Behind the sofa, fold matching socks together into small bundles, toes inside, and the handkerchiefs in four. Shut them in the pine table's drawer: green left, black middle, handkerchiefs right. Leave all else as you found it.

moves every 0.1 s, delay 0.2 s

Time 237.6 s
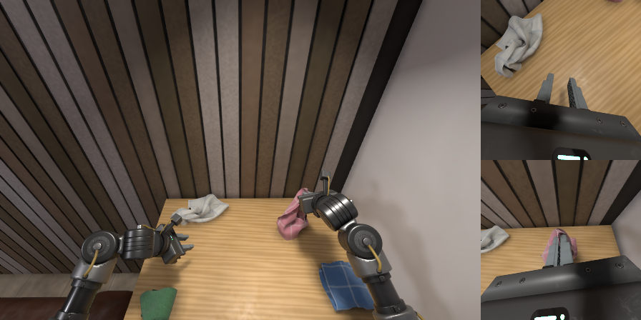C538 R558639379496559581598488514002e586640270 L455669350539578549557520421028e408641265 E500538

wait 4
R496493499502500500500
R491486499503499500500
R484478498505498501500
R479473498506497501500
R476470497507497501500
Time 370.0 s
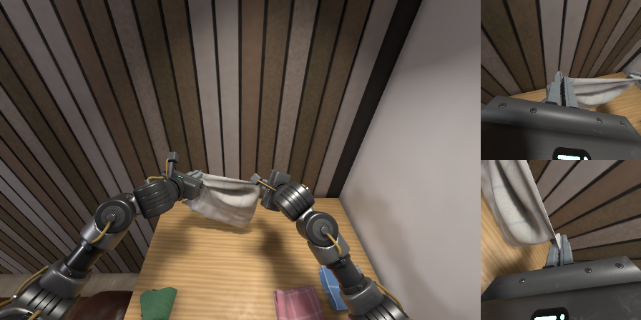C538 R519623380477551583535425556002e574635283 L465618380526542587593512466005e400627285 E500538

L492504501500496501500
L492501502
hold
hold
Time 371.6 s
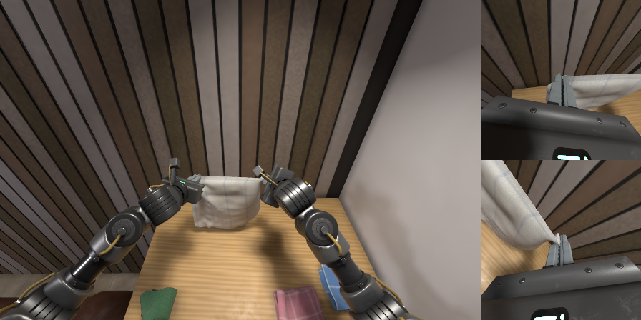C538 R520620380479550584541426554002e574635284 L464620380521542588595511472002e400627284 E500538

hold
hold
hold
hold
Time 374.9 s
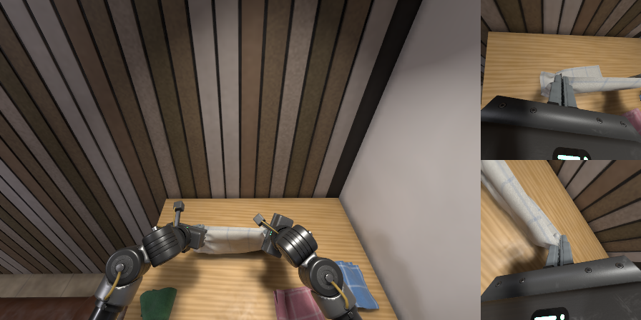C538 R520658352476571566539444573002e574647255 L467658352525569568595495470002e416646255 E500538

R500524474494499500500 L500524473498500499500
R500523473493499500500 L500522472497500499500
R500522471493499500500 L500522471496500499500
R499521470493500499500 L500521470496500500500
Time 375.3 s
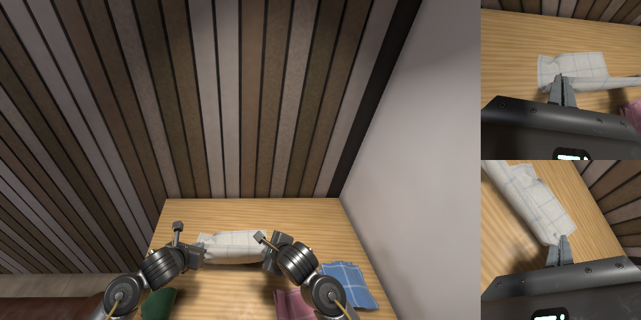C538 R520667342475576561538450578002e574649245 L467667342525571566595493470002e410646243 E500538

R500520469493500499500 L500520469495500501500
R500519469493499499500 L501518469495499501500
R499519468493499500500 L501518468494499502500
R499517467493499499500 L500518467494499502500
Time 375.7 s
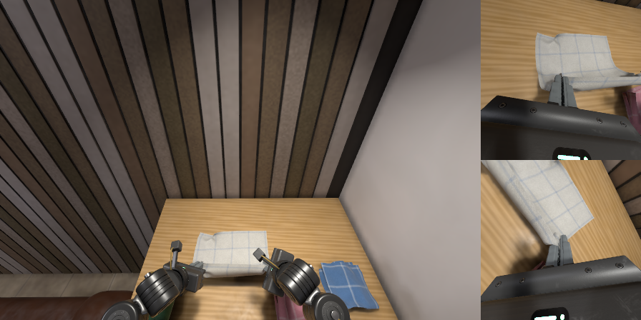C538 R520676330476581553537457583002e575649237 L467675330525575561595492471002e408646233 E500538

R500516468493499499500 L500516469493499502500e494497483
R500513473494499499500 L500513473494499502500e495497488
R499510480496500500500 L500509480496500502500
R499505489498500500500 L500505489497500501500
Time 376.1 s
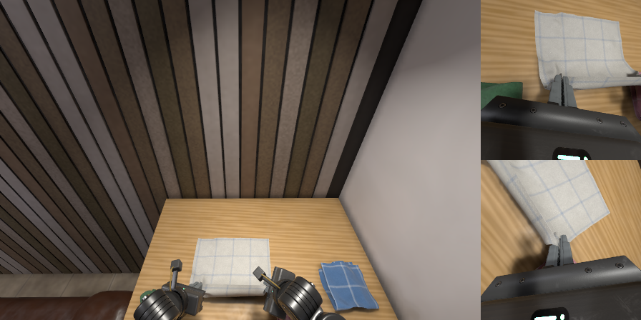C538 R520682317476586545535465587002e576649229 L467682317522581555596492473002e406645227 E500538

hold
hold
hold
R500500500
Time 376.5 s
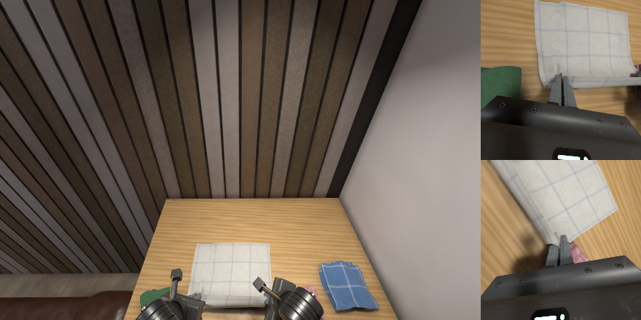C538 R520684313476587543535467588002e577649227 L467684313521583552596492474002e405645225 E500538

L500499500
R501496503500500499500 L501496503501500500500
R501491507 L501491507501499500500
R501485514501500498500 L501486514501498500500
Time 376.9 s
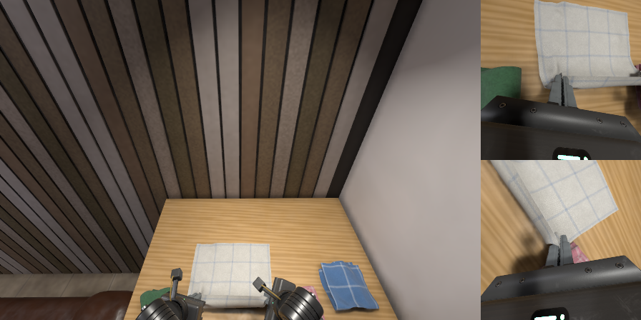C538 R520684314476587543535467588002e577649228 L467683314521583552596492474002e406645225 E500538

R501482518501500497500 L501482519501498500500
R502483523502500496500 L502483523501497500500
R502486525502500496500 L503485526501497500500
R503489527502500495500 L503489528501497499500
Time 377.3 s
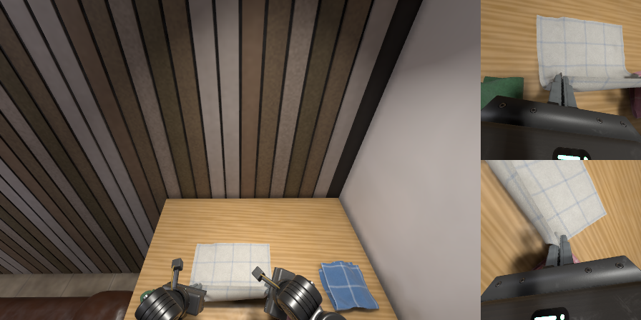C538 R520677322480587545534463587002e573650234 L468677322519582554597493477002e410647230 E500538

R502491527501499495500 L503491530502496499500
R501494527501499495500 L502494529501496498500
R501496528501499495500 L500495530501496498500
R502499528500500495500 L502500528501496498500
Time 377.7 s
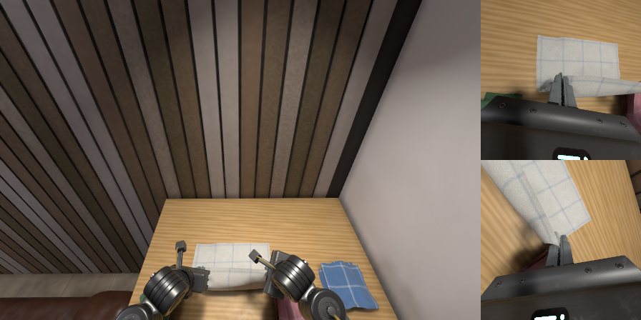C538 R521674331485588546531460586002e572649246 L468673332518580557598492481002e418648238 E500538

R503503528500499496500 L502502530501496499500
R502508527500499496500 L501508529501497499500
R502511526500499497500 L501511527501497498500
R502514524499499498500 L501514525
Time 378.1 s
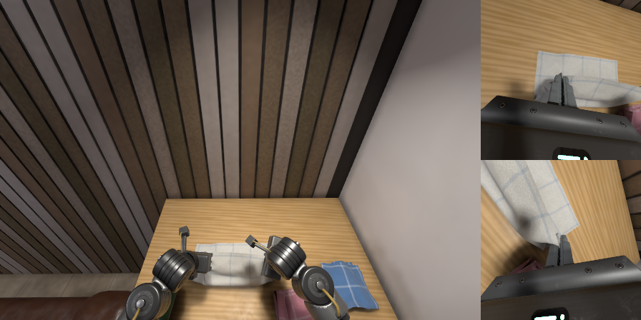C538 R522675343490588546527458587002e571647257 L469675344517580558598490486002e424649246 E500538

R501516522499499498500 L502516523500498499500
R501515517 L501514518500498499500
R501512512499500499500 L501511513
R501507506 L500506506
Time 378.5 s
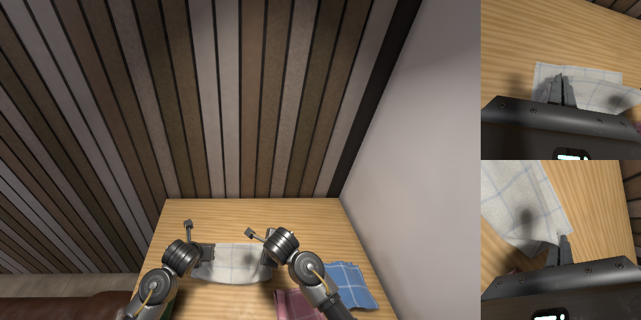C538 R523681352493589545525458587002e570645264 L470681354516579559599488489002e426648252 E500538

hold
L500500499
L500500500
hold
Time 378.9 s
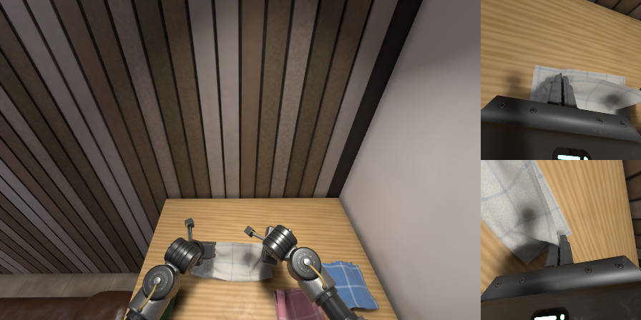C538 R523683353493589544525459588002e570644266 L470682355516579559599488489002e426647254 E500538

R499500501 L499500501
R497501503 L498501504500499500500
R495501506500499501500 L496502507500498500500
R494503509500499502500 L494503511501496500500
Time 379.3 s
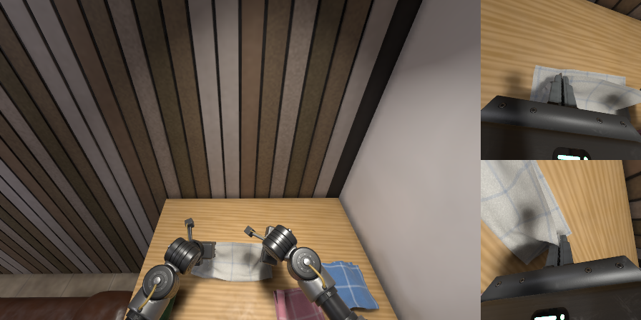C538 R522683354493589544525459588002e569644266 L469683356516579559599488489002e426647254 E500538

R493505511500499502500 L493505514501495500500
R494506511500499501500 L494507515501495501500
R496507510499499500500 L496508514501495501500
R498508508499498500500 L496509514501494501500
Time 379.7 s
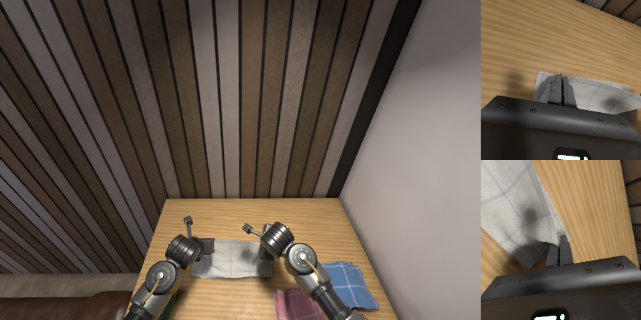C538 R520685358490589544525459588002e567643269 L467685361512578561599488495002e426646258 E500538

R499510506499498499500e494499504 L498510511501495501500
R503511503499499499500e496500502 L503510506501496501500
R506511501498500499500e500500501 L507512499501497501500
R509511500498500499500 L510511495500498501500
